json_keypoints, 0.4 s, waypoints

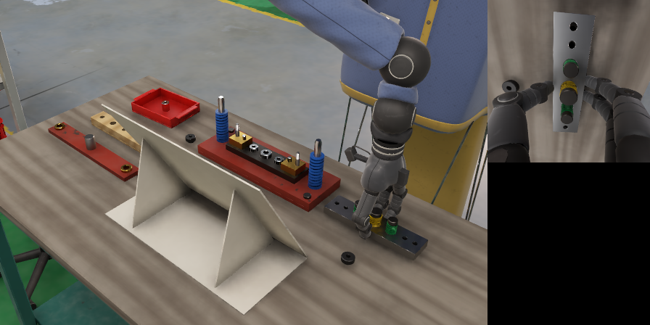R 557 209 879, 0 -1 -100, -100 -3 0, 49, tips 0 -37 176, 15 35 178, -15 35 178. Camera 1372 626 1651, -58 -57 -58, -70 72 -1
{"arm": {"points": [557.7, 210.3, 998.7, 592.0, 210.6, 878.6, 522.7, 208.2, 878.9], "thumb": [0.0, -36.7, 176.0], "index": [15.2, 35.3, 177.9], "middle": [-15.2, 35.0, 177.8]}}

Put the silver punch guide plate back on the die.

{"arm": {"points": [557.7, 210.8, 1011.7, 584.5, 210.8, 891.6, 530.3, 209.0, 891.8], "thumb": [0.0, -2.8, 162.9], "index": [15.2, 7.5, 169.4], "middle": [-15.2, 7.2, 169.2]}}
